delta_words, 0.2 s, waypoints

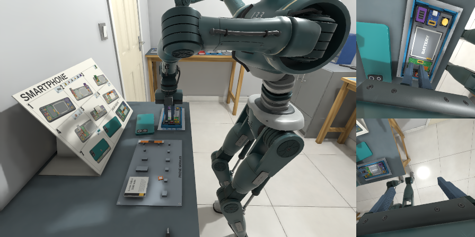R 21 149 1004, 0 100 0, 3 0 100, 110. L -36 391 685, 0 100 1, 100 0 -2, 14. Base. Camera 1280, 0 50 86, 100 0 0

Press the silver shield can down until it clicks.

R left 2 tipaway 0 L up 10 near 5 tipaway 0
